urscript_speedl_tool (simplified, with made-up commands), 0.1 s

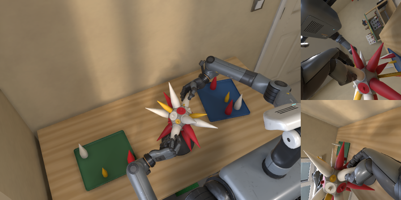R 154 1026 826, -33 2 -94, -71 65 26, 18, tips 17 26 123, 25 60 125, 6 63 125, -14 43 56. L 74 1026 594, 37 0 93, -87 35 34, 20, tips 17 -27 123, 25 -63 125, 6 -62 124, -14 -43 56. Base. Camera 1253, -2 78 62, 100 3 0

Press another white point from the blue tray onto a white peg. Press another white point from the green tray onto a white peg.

right: speedl(in_tool([0.000, 0.001, 0.013, 0.00, 0.00, 0.00]), a=5)
right: rq_move(246)
right: set_thumb([-0.015, -0.104, 0.045])
right: set_index([0.005, 0.054, 0.025])
right: set_middle([0.000, 0.049, 0.030])
right: set_ring([0.000, 0.000, 0.000])
left: speedl(in_tool([-0.001, 0.001, 0.007, 0.00, 0.00, 0.00]), a=5)
left: rq_move(242)
left: set_thumb([-0.010, 0.100, 0.040])
left: set_index([0.005, -0.054, 0.020])
left: set_middle([0.000, -0.050, 0.026])
left: set_ring([0.000, 0.000, 0.000])
set_base([0.000, 0.000, 0.00])
